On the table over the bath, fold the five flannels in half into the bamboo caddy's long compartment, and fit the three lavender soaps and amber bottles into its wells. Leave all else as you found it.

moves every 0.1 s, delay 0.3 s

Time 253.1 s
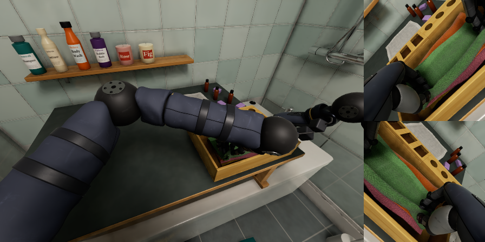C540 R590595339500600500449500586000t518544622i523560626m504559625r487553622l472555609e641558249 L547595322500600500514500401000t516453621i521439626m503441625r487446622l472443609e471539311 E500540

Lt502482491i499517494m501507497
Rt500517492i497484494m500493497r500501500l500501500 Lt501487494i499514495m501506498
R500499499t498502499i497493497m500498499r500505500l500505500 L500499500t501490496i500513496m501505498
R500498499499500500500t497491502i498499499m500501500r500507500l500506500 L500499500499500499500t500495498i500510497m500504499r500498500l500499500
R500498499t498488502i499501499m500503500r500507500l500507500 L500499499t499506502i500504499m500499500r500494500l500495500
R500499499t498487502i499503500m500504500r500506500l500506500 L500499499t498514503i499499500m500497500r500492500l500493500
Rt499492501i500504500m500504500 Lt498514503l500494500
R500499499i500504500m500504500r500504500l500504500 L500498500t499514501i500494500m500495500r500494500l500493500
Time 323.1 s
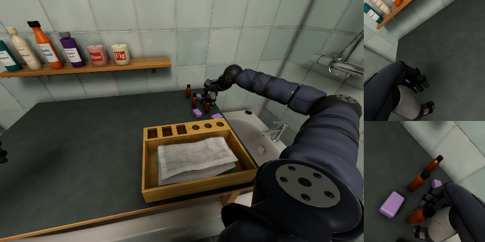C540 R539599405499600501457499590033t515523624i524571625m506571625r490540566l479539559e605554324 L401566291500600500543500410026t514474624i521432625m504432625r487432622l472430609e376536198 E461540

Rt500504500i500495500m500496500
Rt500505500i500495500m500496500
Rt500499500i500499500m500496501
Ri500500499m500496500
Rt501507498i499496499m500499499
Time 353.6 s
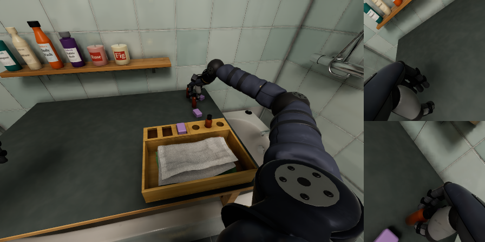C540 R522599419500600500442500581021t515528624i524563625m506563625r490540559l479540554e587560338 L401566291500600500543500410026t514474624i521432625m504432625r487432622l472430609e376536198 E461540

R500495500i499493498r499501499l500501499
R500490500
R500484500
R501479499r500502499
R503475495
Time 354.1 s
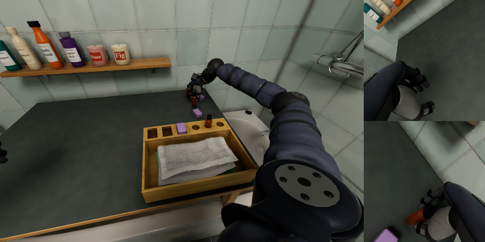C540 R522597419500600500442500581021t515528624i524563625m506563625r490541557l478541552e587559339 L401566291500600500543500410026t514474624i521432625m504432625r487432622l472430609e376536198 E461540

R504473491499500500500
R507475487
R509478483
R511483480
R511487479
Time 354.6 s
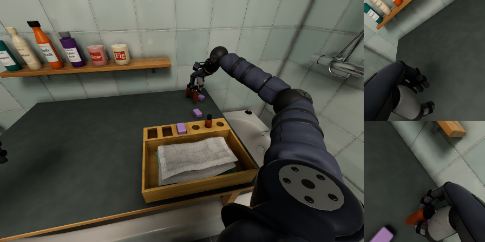C540 R523584415500600500442500581021t515528624i524563625m506563625r490543556l478542551e589556338 L401566291500600500543500410026t514474624i521432625m504432625r487432622l472430609e376536198 E461540

R512489477500499500500
R513490475
R513491473
R513492473
R513494472499499500500
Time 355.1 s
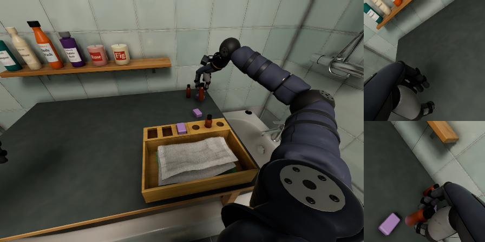C540 R530577403500600500441500581021t515528624i524563625m506563625r490543556l478542551e598554330 L401566291500600500543500410026t514474624i521432625m504432625r487432622l472430609e376536198 E461540

R512496472
R511498472
R510499472500499500500
R509499472
R509500471499499500500e514499480
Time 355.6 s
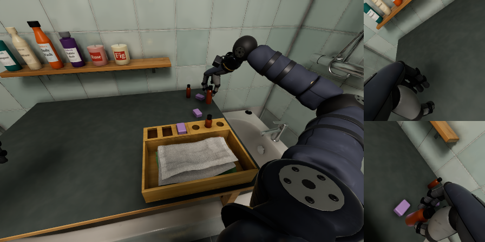C540 R537574388500600500441500581021t515528624i524563625m506563625r490543556l478542551e609551319 L401566291500600500543500410026t514474624i521432625m504432625r487432622l472430609e376536198 E461540

R508500471499499500500
R508500472
R507500472
R506500473
R505504476
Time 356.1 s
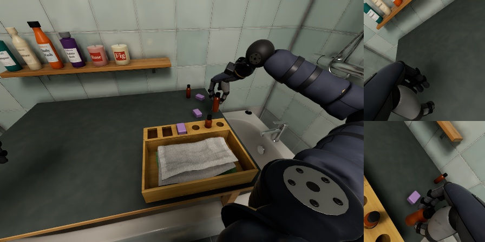C540 R542575372500600500439500580021t515528624i524563625m506563625r490543556l478542551e617550307 L401566291500600500543500410026t514474624i521432625m504432625r487432622l472430609e376536198 E461540

R504508480
R503509486
R502507491
R501504495
hold
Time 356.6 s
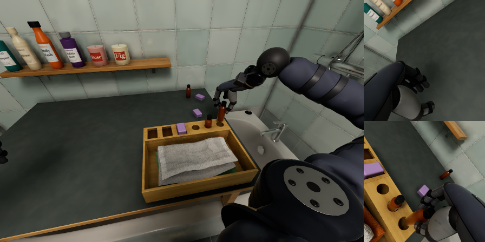C540 R544577360500600500439500579021t515528624i524563625m506563625r490543556l478542551e622549296 L401566291500600500543500410026t514474624i521432625m504432625r487432622l472430609e376536198 E461540

hold
hold
R500500500
R499502500501499500500
R499504500502499500500
R499505500
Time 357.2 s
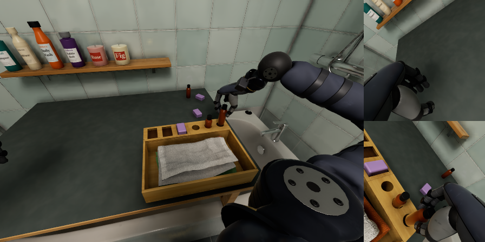C540 R544578359500600499439500579021t515528624i524563625m506563625r490543556l478542551e622549294 L401566291500600500543500410026t514474624i521432625m504432625r487432622l472430609e376536198 E461540

R500505500
R500505500
R500505500
R500505500
R500505500t500514496
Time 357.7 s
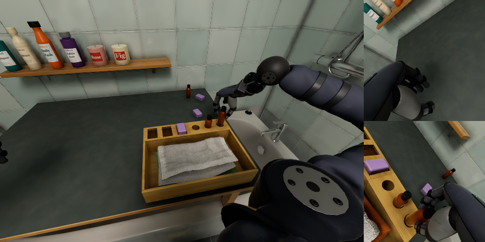C540 R544581359500600501439499579021t515528624i524563625m506563625r490543556l478542551e623549293 L401566291500600500543500410026t514474624i521432625m504432625r487432622l472430609e376536198 E461540

R500505500
R500505499
R500505499
R500504500
R500505500
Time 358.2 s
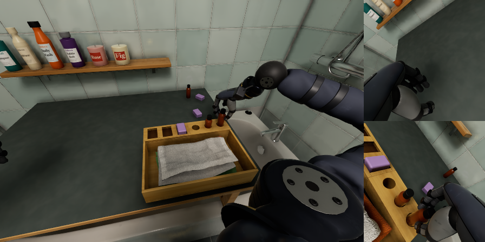C540 R544584359500600501439499579021t515528624i524563625m506563625r490543556l478542551e623549292 L401566291500600500543500410026t514474624i521432625m504432625r487432622l472430609e376536198 E461540

R500505500
R500505500
R500505500
R500505500
R500505500
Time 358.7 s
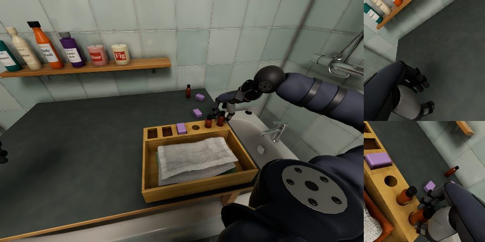C540 R544587359500600501439499579021t515528624i524563625m506564625r490543556l478542551e623548292 L401566291500600500543500410026t514474624i521432625m504432625r487432622l472430609e376536198 E461540

R500505500
R500504500
hold
hold
R500500500
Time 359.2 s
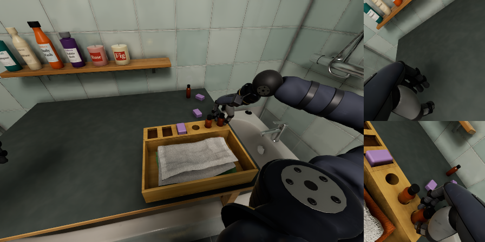C540 R544589359500600501439499579021t515528624i524563625m506563625r490543556l478542551e623548292 L401566291500600500543500410026t514474624i521432625m504432625r487432622l472430609e376536198 E461540

R500500500
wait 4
Rt501507499i499496499m500496499
Rt500501500i500499500m500499500
Rt500499500i500502500m500502500
Rt500498500i500503500m500503500
Rt500497500i500504500m500504500
Rt500493500i500508500m500508500r500499502l500499502
Rt500495500i500507500m500507500r500500504l500499504
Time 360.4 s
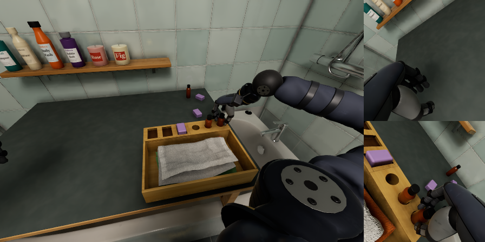C540 R544589359500600501439499579024t514526624i524565625m506565625r490543556l478542551e623548292 L401566291500600500543500410026t514474624i521432625m504432625r487432622l472430609e376536198 E461540

Rt501497500i500505500m500505500r500499503l500499503
Rr500498506l501498503
Rl501499503
Rr500499505l501499504
Rr500500502l500500503
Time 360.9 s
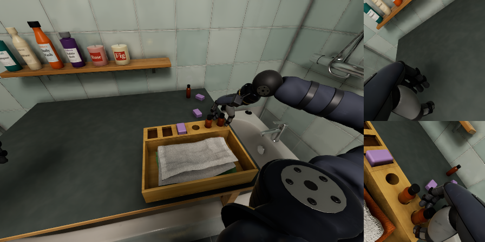C540 R544589359500600501439499579039t515520624i524573625m506574625r490542560l478540555e623548292 L401566291500600500543500410026t514474624i521432625m504432625r487432622l472430609e376536198 E461540

Rr500500502
hold
hold
R500496500t500499500i500501500m500501500
R500491500t500497500i500503500m500503500
R500485499
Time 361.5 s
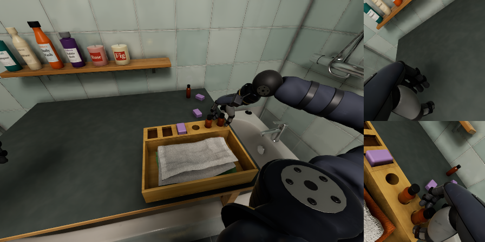C540 R544589359500600501439499579039t515520624i524574625m506574625r490540566l478539559e623548292 L401566291500600500543500410026t514474624i521432625m504432625r487432622l472430609e376536198 E461540

R500480500t500496500i500504500m500503500
R499474501500501500500t500495500i500505500m500504500
R498472503499502500500i500503500
R496482509499503500500t500496500i500504500m500505500
R493494515499504500500t500497500
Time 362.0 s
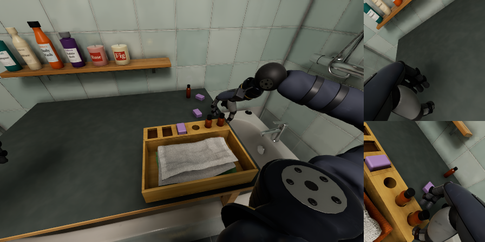C540 R544582359500600501439499579047t515516624i524578625m506578626r490540566l478539559e623548294 L401566291500600500543500410026t514474624i521432625m504432625r487432622l472430609e376536198 E461540

R490500522500505500500t500496500i500504500m500504500
R487500527500505500500i500503500
R486500530500505500500t500497500i500503500m500503500
R486501530500505500500t500497500i500503500m500503500
R487504527501505499500
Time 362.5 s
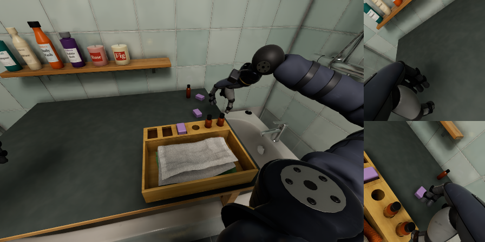C540 R540575367500600500445500583059t515510624i524584625m506584626r490540566l478539559e618549306 L401566291500600500543500410026t514474624i521432625m504432625r487432622l472430609e376536198 E461540

R488506524501504500500t500498500i500502500m500502500
R489509523501504500500
R489514524500505500500t500498500i500501500
R489518523500505500500
R490520521501504500500i500501500m500501500
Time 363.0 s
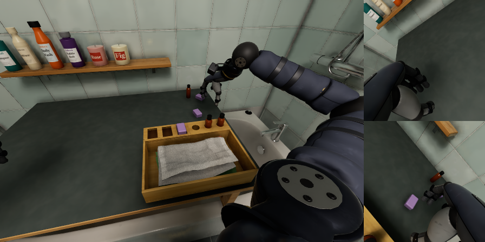C540 R533577382500600500452500588066t515506624i524587625m506588625r490540566l478539559e609551319 L401566291500600500543500410026t514474624i521432625m504432625r487432622l472430609e376536198 E461540

R492521518501503500500
R492522516500502500500
R494523514501502500500
R495523512501502500500
R496522509501501501500
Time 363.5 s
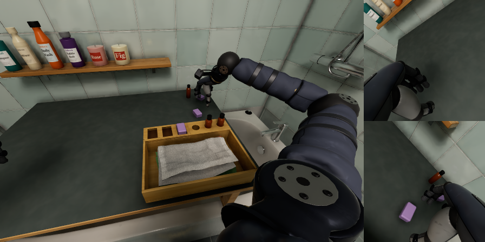C540 R528588394500600500459500591069t515505624i524588625m506589625r490540566l478539559e602554327 L401566291500600500543500410026t514474624i521432625m504432625r487432622l472430609e376536198 E461540

R497521507
R498516504501501500500
R499511503501501500500
R499506501
R500502500
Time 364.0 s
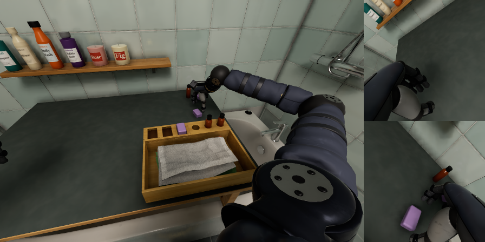C540 R525600399500600501461499592069t515505624i524589625m506589625r490540566l478539559e600557329 L401566291500600500543500410026t514474624i521432625m504432625r487432622l472430609e376536198 E461540

hold
hold
R500501500
R500503500
R500505500
R500506500t500501500
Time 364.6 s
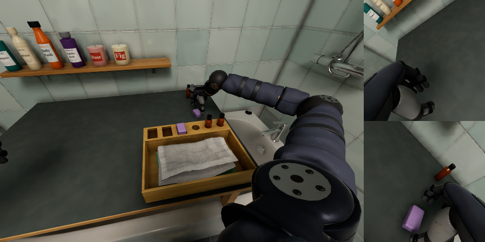C540 R525602400500600502461498592069t515505624i524589625m506589625r490540566l478539559e600557329 L401566291500600500543500410026t514474624i521432625m504432625r487432622l472430609e376536198 E461540

R500508500t501506500i500497500m500497500r500500499l501500499
R500509500500499501500t500502500i500498500m500498500r499500500l501500500
R500508500t500504500i500498500m500497500r500500499
R500507500t500499500m500499500r500500501
R500505500
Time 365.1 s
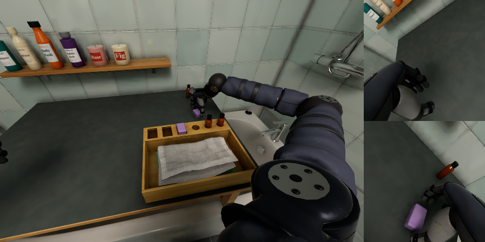C540 R525606400499600502461498592064t515508624i524587625m506587625r490540566l479539559e600557329 L401566291500600500543500410026t514474624i521432625m504432625r487432622l472430609e376536198 E461540

R500503500t500498500m500501500
hold
hold
R500500500
hold
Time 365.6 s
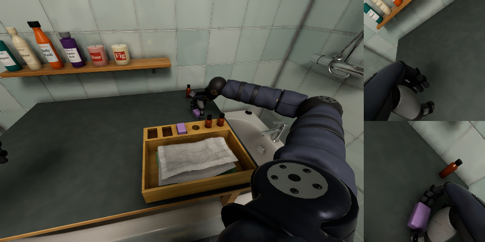C540 R525609400499600502461498592064t515507624i524586625m506587625r490540566l479539559e600558329 L401566291500600500543500410026t514474624i521432625m504432625r487432622l472430609e376536198 E461540

Rt500504500i500496500m500496500
Rt500505500i500495500m500495500
Rt500505500i500495500m500495500
Rt500504500i500495500m500495500
Rt500504500i500495500m500495500
Rt500504500i500495500m500495500
Rt500499500i499500500m500495500
Rt500504500i500499500m500498500r500500499
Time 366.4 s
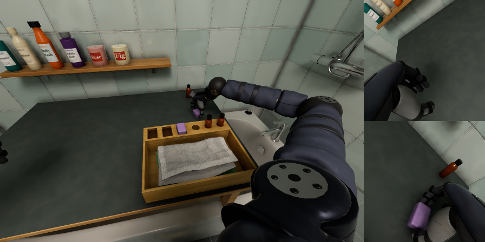C540 R525609400499600502461498592052t515513624i524579625m506580626r490540566l479539559e600558329 L401566291500600500543500410026t514474624i521432625m504432625r487432622l472430609e376536198 E461540

Rt501510499i500496500m500497499r500500497l500500498
Rt501517498i500493499m500495498l500500497
Rt501515498i499493499m500494498r500500497
Rt501516498i499491499m500492498r500500497l501501497
Rr500500497
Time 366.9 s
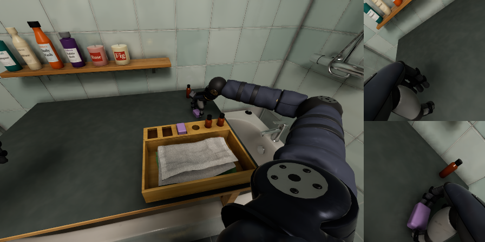C540 R525609400499600502461498592048t515514624i524577626m506577626r490540565l479539558e600558329 L401566291500600500543500410026t514474624i521432625m504432625r487432622l472430609e376536198 E461540

Rr500500497l501501498
Rr500500497l500500498
hold
Rr500501497l500500498
hold
